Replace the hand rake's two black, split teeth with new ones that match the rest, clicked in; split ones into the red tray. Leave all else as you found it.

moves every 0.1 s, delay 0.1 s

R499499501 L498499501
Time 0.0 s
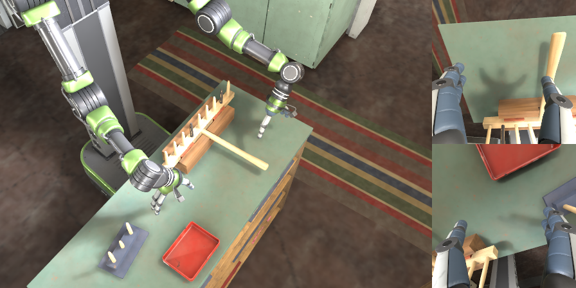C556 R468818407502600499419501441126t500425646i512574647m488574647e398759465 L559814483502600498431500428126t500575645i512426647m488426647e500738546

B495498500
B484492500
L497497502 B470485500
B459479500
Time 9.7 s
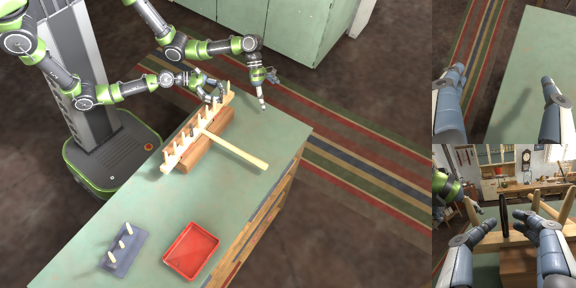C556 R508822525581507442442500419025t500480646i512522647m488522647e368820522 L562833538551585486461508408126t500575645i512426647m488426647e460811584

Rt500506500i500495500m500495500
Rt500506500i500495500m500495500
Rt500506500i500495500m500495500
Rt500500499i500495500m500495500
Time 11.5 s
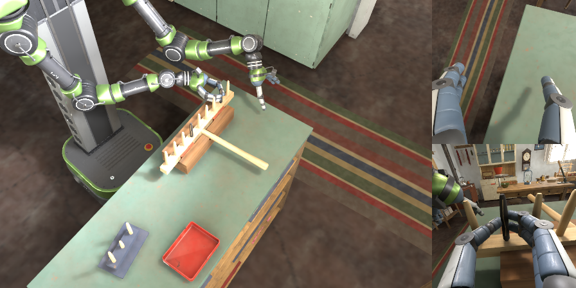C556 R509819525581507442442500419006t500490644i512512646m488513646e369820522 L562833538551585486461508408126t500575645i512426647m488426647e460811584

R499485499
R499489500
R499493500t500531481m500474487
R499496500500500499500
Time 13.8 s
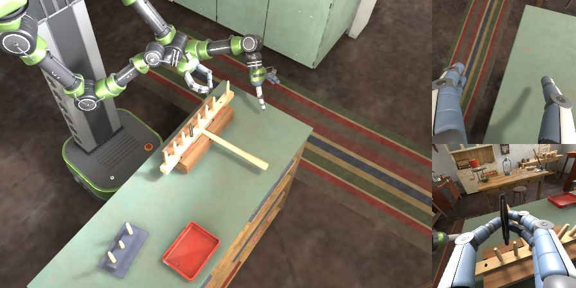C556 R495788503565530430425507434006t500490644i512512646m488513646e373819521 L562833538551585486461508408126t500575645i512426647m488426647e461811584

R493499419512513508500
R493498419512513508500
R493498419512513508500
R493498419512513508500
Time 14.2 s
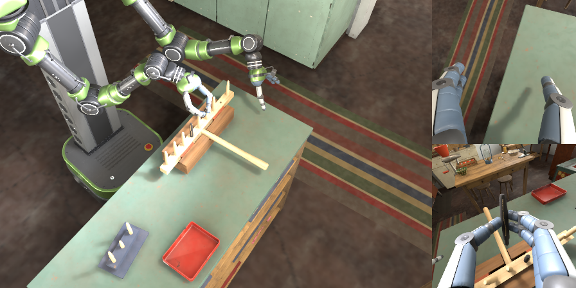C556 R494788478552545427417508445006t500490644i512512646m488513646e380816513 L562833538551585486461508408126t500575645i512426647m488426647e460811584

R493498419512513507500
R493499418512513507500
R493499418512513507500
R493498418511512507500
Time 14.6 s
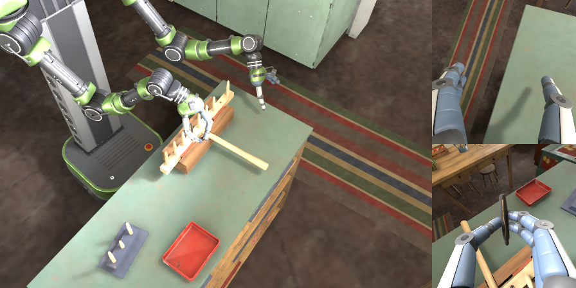C556 R492789450536559428408507460006t500490644i512512646m488513646e390809501 L562833538551585486461508408126t500575645i512426647m488426647e460811584

R492498419511511506500
R492499419510510506500t500530482i500474485
R492502419509509505500
R493507421508508505500
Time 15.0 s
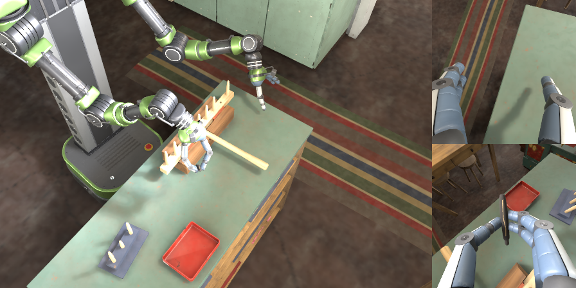C556 R490789417519572434403503476006t500490644i512512646m488513646e398799485 L562833538551585486461508408126t500575645i512426647m488426647e460811584

R493514430506506504500
R493521440504504502500
R493530451
R494536459
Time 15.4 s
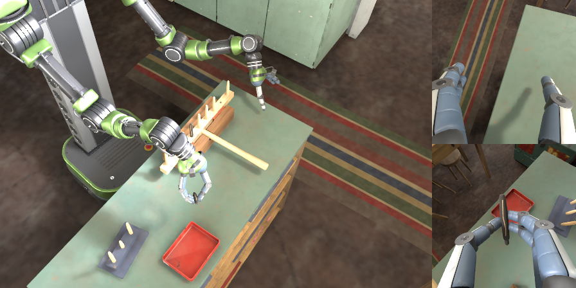C556 R488795393510578438401499483006t500490644i512512646m488513646e401787471 L562833538551585486461508408126t500575645i512426647m488426647e460811584

R495543467
R496547473
R496551478
R496552482
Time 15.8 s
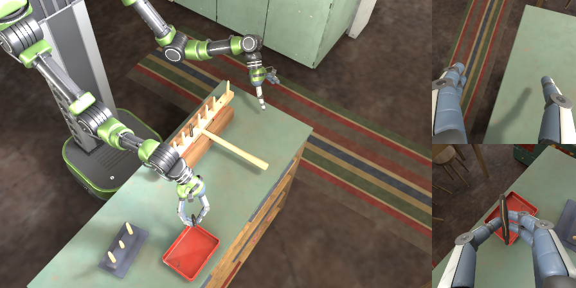C556 R487810381510578438401500483006t500490644i512512646m488513646e398786466 L562833538551585486461508408126t500575645i512426647m488426647e460811584

R495553485
R496552487
R496545489
R497535491
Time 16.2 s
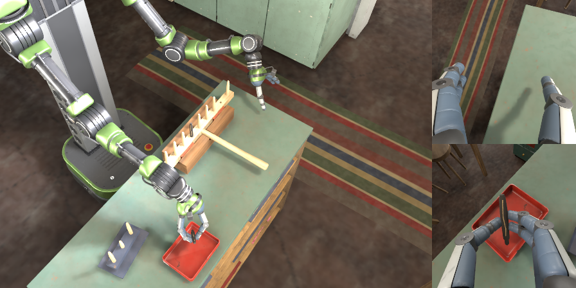C556 R486829375510578438401500483006t500490644i512512646m488513646e397785464 L562833538551585486461508408126t500575645i512426647m488426647e460811584

R497521495
hold
Rt500530483m500473485
hold
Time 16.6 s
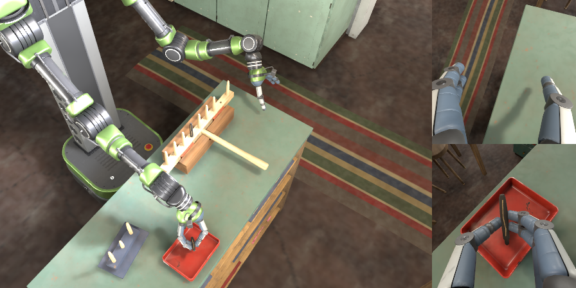C556 R485837373510578438401500483006t500490644i512512646m488513646e397783462 L562833538551585486461508408126t500575645i512426647m488426647e460811584

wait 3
R499498502
hold
hold
R499499501
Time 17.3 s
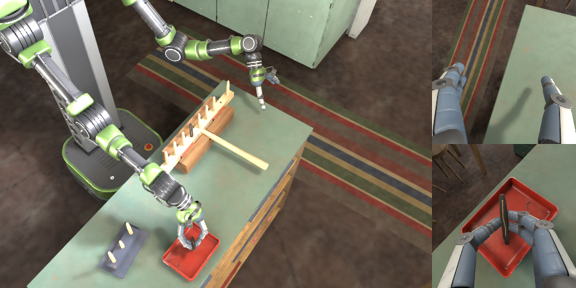C556 R485836373510578438401500483006t500489645i512512646m488513646e397783462 L562833538551585486461508408126t500575645i512426647m488426647e460811584

hold
hold
R498500501t500523488i500480490m500479490
Rt500508497i500493497m500493497
R498500501t500499500i500501500m500501500
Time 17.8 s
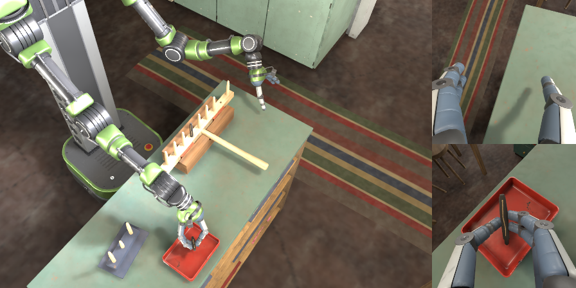C556 R486837374510578438401500483006t500489645i512512646m488513646e398783462 L562833538551585486461508408126t500575645i512426647m488426647e460811584

R499497501t500498500i500502500m500502500
R498488503499499499500t500497500i500502500m500503500
R498475506497497498500t500497500i500503500m500503500
R496458511495494497500t500486500i500512500m500512500
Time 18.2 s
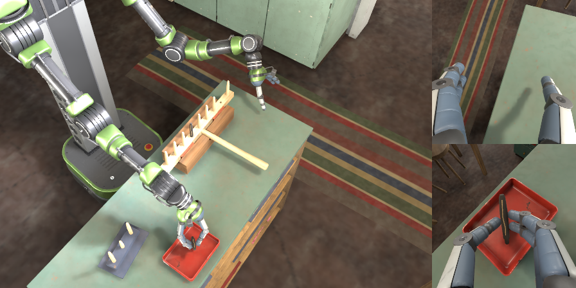C556 R486835374511577438402500483012t500486645i512515646m488516646e397783462 L562833538551585486461508408126t500575645i512426647m488426647e460811584

R493445515493492495500t500481500i500517500m500517500
R485439516491489494500m500514500
R473443513490488493500t500491500i500509500
R456457506489487493500
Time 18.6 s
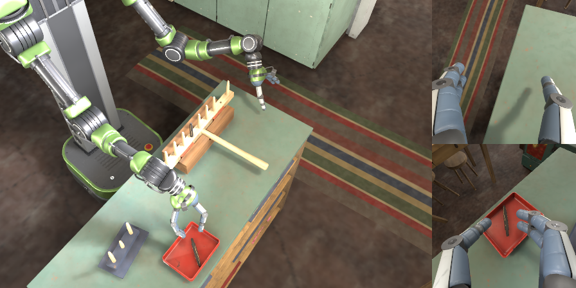C556 R483816379523571433404504472045t500468645i512530646m488531646e391793467 L562833538551585486461508408126t500575645i512426647m488426647e460811584

R439474500488486492500
R426488494487484491500
R420497491486482490500
R417501490485482489500
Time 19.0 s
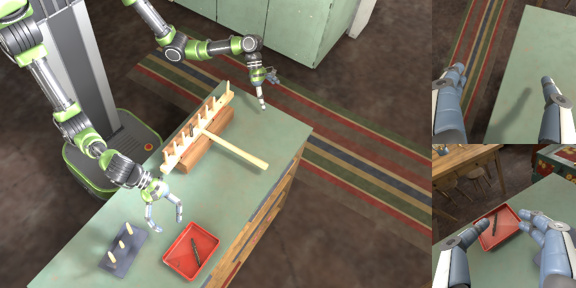C556 R466807379539560430410508457049t500466645i512533646m488533646e376806471 L562833538551585485461508408126t500575645i512426647m488426647e460811584

R417503490485482489500
R417503490485482489500
R417503489485482489500
R417503488485482489500
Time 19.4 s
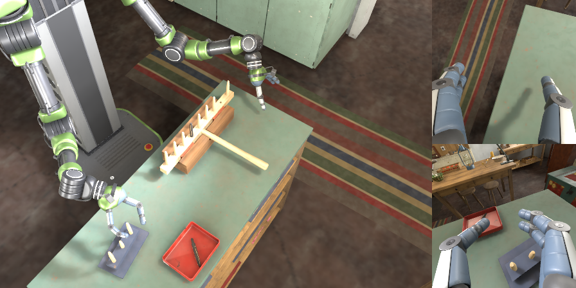C556 R438807375561541432423509437049t500466645i512533646m488533646e356815476 L562833538551585485461508408126t500575645i512426647m488426647e460811584

R419504488486483490500
R429512489488486491500
R443523490490488492500
R464539492491489493500
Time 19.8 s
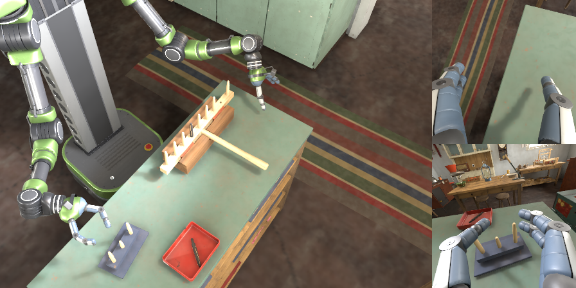C556 R412808371578522441439505421049t500466645i512533646m488533646e345816474 L562833538551585486461508408126t500575645i512426647m488426647e461811584

R482549493492490494500
R495548496493493496500
R500539497495495497500
R501525499
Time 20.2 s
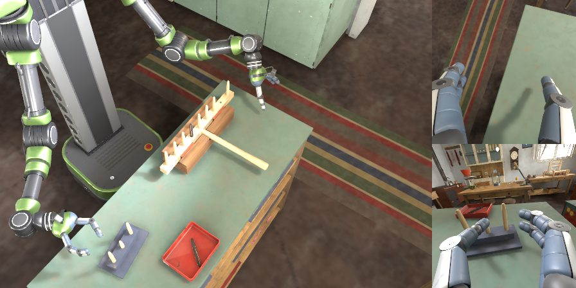C556 R403825369586508450450501413049t500466645i512533646m488533646e341813468 L562833538551585486461508408126t500575645i512426647m488426647e461811584

R500513500499498500500
R500505501
hold
R500500501500500500500
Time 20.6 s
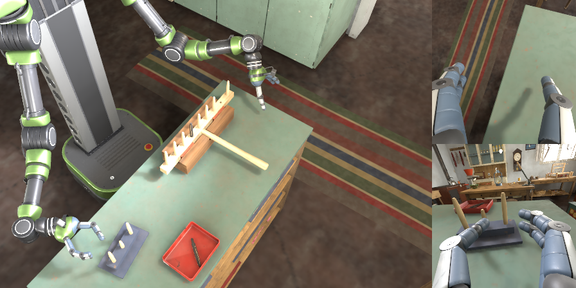C556 R403830368587507452452500412049t500466645i512533646m488533646e341811465 L562833538551585486461508408126t500575645i512426647m488426647e460811584

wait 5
R500499500
hold
hold
R500499501
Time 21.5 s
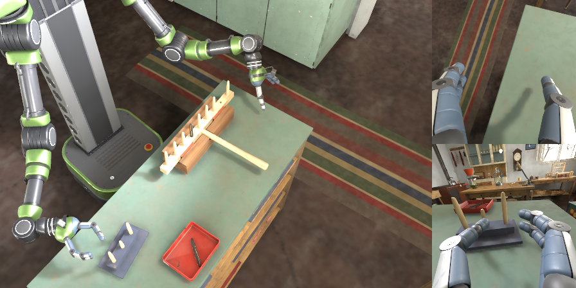C556 R403831368587507452452500412049t500466645i512533646m488533646e341811465 L562833538551585486461508408126t500575645i512426647m488426647e460811584

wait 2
R506501498t500505500i500496500m500495500
R513503494
R520505489t500505500i500496500
R524506487t500505500i500496500m500495500
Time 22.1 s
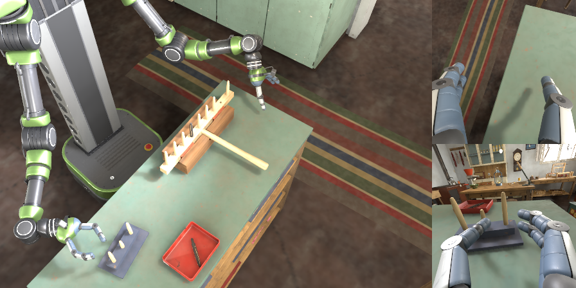C556 R405831367588507452452500412043t500470645i512530646m488530646e342810463 L562833538551585486461508408126t500575645i512426647m488426647e460811584

R525503487t500505500i500496500m500495500
R523501488t500505500i500496500m500495500
R517500491t500505500i500496500m500495500
R511499494t500505500i500496500m500495500
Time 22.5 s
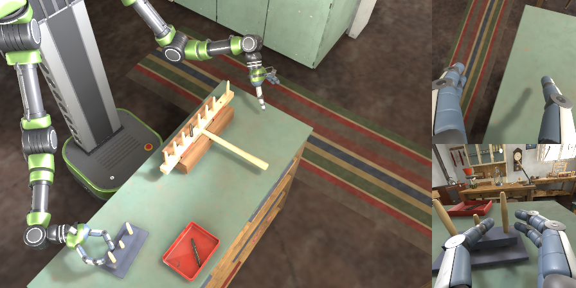C556 R413833363588507452452500412034t500475645i512527646m488525646e346805456 L562833538551585486461508408126t500575645i512426647m488426647e460811584

R505499497t500505500i500496500m500496500
R502499500t500505500i500496500m500495500
Rt500505500i500496500m500496500
Rt500505500i500496500m500496500
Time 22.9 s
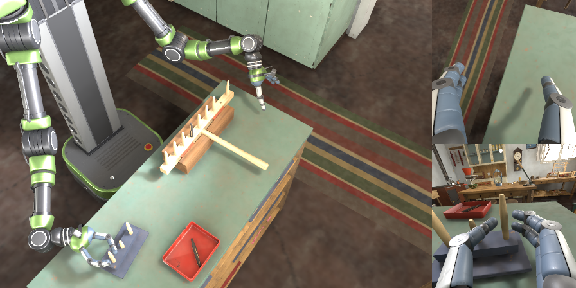C556 R417833361587507452452500412022t500481645i512521646m488519646e347803454 L562833538551585486461508408126t500575645i512426647m488426647e460811584

Rt500505500i500496500m500495500
Rt500505500i500496500
Rt500505500i500496500m500495500
Rt500499500i500496500m500500499
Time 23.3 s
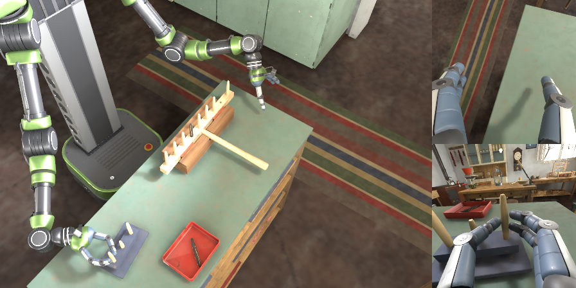C556 R417833361587507452452500412012t500487645i512517646m488515647e347803454 L562833538551585486461508408126t500575645i512426647m488426647e460811584

R500496501t500499500i500496501m500500499
R500493501t500509496i500496498m500493497
R500490501t500518492i500491496m500487496
R499487501t500523488i500486493m500483493
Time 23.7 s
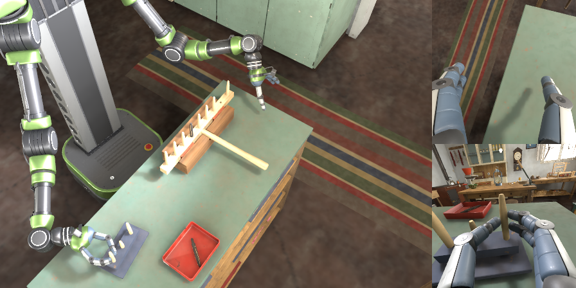C556 R417833361587507452452500412011t500486646i512514647m488515646e347803454 L562833538551585486461508408126t500575645i512426647m488426647e460811584

R499484501t500520490m500483493
R499482501t500518491i500484493m500482492
R499485501
R500488501
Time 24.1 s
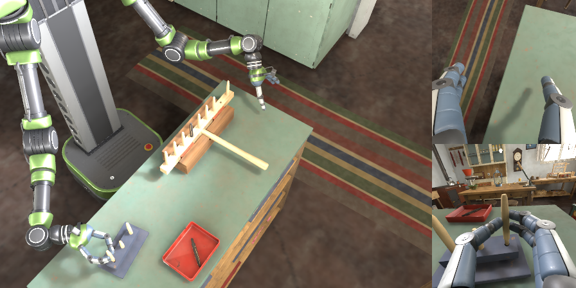C556 R417827361587507452452500412007t500491644i512515646m488514646e347804456 L562833538551585486461508408126t500575645i512426647m488426647e460811584

R500493501
R500495501
hold
hold
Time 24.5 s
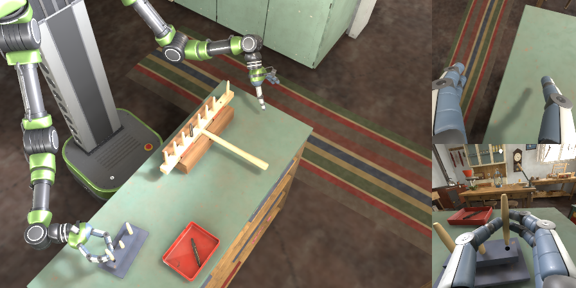C556 R417825361587507452452500412006t500491644i512515646m488514646e347805456 L562833538551585486461508408126t500575645i512426647m488426647e460811584

hold
R500489501t500521489i500481491m500478490
R502476500t500531479i500472485m500469483
R504457499500501500500t500532478i500471484m500468483
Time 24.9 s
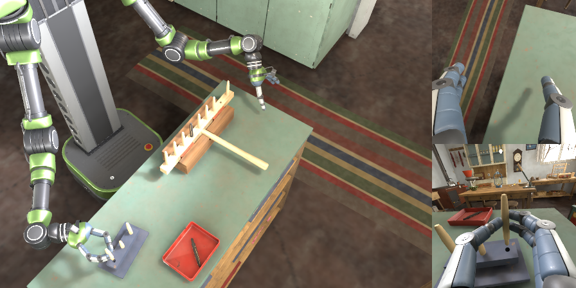C556 R417824361587507452452500412006t500491644i512515646m488514646e347805456 L562833538551585486461508408126t500575645i512426647m488426647e460811584

R506442498t500532478
R508430499m500468482
R510425503
R514432515499501500500
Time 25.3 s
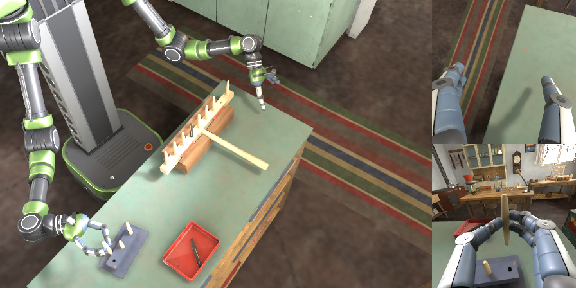C556 R420803360587508451451500413005t500491643i512514646m488514646e348805457 L562833538551585486461508408126t500575645i512426647m488426647e460811584

R518444529
R524464547500501499500
R529480561500501499500
R532493570500501499500
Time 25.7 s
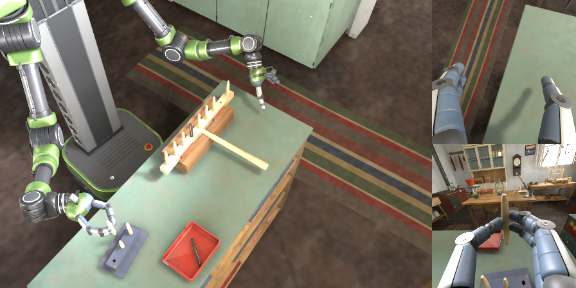C556 R427785371586508450450500413005t500491643i512514646m488514646e350808461 L562833538551585486461508408126t500575645i512426647m488426647e460811584

R532498574499501500500
R531500574499501500500
R531501574499501500500t500531480i500470484
R531501574499501499500
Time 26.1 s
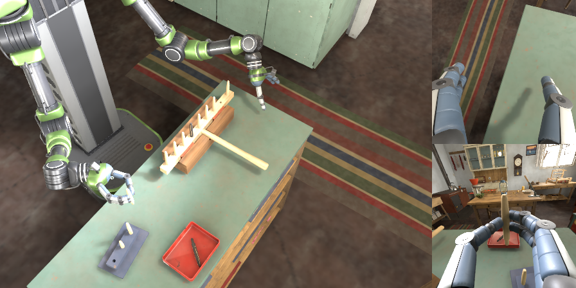C556 R438784396585508448448499415005t500491643i512514646m488514646e352818479 L562833538551585486461508408126t500575645i512426647m488426647e460811584

R531501574500501499500
R531501574500501499500
R531501574500501500500
R531501574
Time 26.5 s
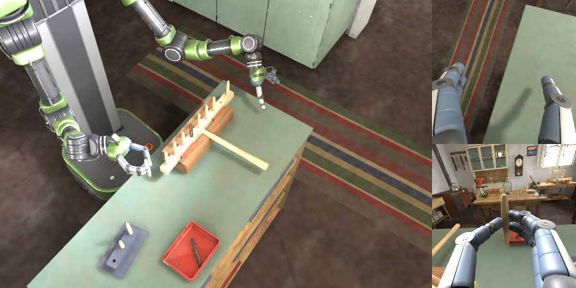C556 R449785422584507446446499416005t500491643i512514646m488514646e350823497 L562833538551585486461508408126t500575645i512426647m488426647e460811584

R531501573499501500500
R531502573
R531502573500501500500m500467481
R530501573500501500500
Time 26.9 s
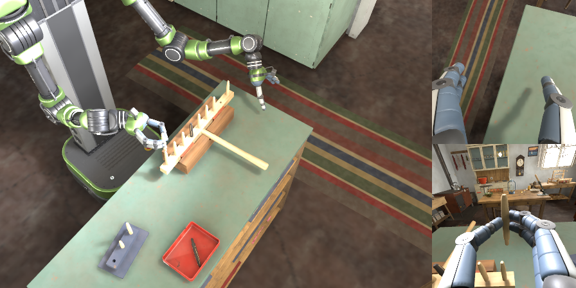C556 R460786448583507445445498417005t500491643i512514646m488514646e346825509 L562833538551585486461508408126t500575645i512426647m488426647e461811584

R530501574
R530501574
R531501574500501500500
R531501573t500530481i500470483
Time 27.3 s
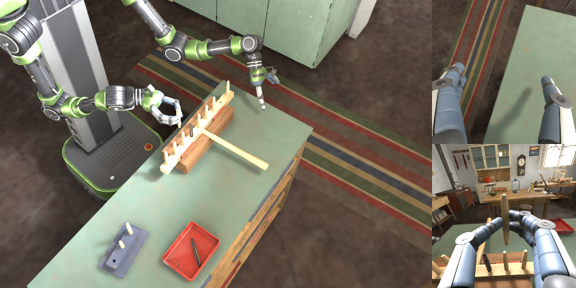C556 R471786474582508444443498418005t500491643i512514646m488514646e344825513 L562833538551585486461508408126t500575645i512426647m488426647e461811584

R531501573
R531501573499500500500
R531501574
R531502573500501500500
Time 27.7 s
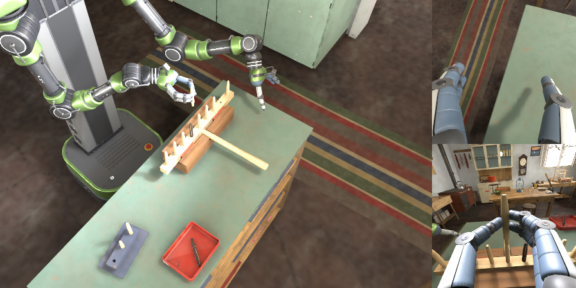C556 R483787500581508442442498418005t500491643i512514646m488514646e350825514 L562833538551585486461508408126t500575645i512426647m488426647e461811584

R530503571
R530509561
R530517549
R529528531
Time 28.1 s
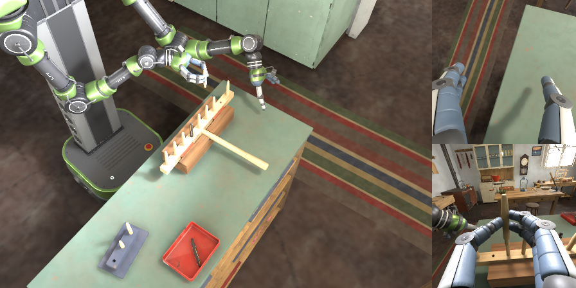C556 R494790524581508441441498419005t500491643i512514646m488514646e362822521 L562833538551585486461508408126t500575645i512426647m488426647e461811584

R528537516
R525543501
R522545493
R518540489t500530482m500467480
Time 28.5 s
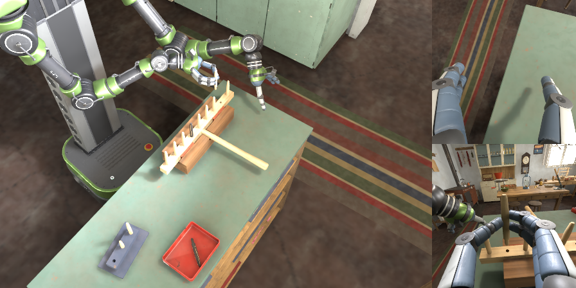C556 R504803529581508441441498419005t500491643i512514646m488514646e368820524 L562833538551585486461508408126t500575645i512426647m488426647e460811584

R514532490
R508521493
R504512496
hold
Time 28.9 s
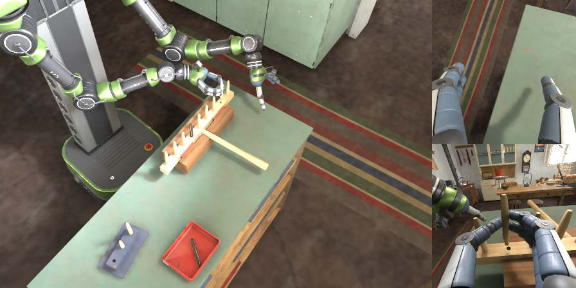C556 R509813526581508442442498419005t500491644i512514646m488513646e370820523 L562833538551585486461508408126t500575645i512426647m488426647e460811584

hold
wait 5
R498499499
hold
hold
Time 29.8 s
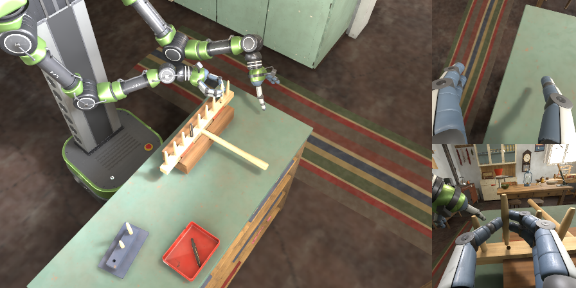C556 R509814526581508442442498419005t500491644i512514646m488513646e371819523 L562833538551585486461508408126t500575645i512426647m488426647e460811584

R498499500
R498499500
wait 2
R497501500499500500500t500529483m500466480
R496504499
R496505500
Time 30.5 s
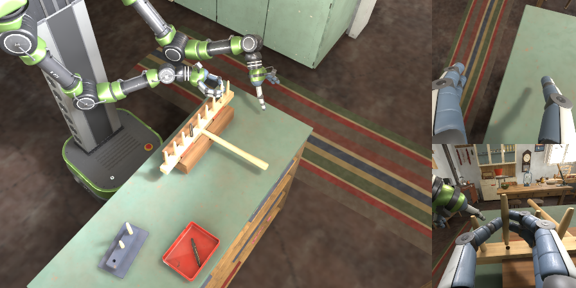C556 R509814525581508442442498419005t500491644i512514646m488513646e370820523 L562833538551585486461508408126t500575645i512426647m488426647e460811584

R497505500
R499506500
R499507500
R499506500
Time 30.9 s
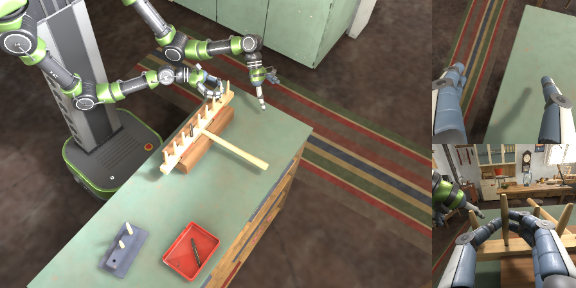C556 R508817525581508442442497419005t500490644i512514646m488513646e369820522 L562833538551585486461508408126t500575645i512426647m488426647e460811584

hold
hold
hold
R499503500500500501500
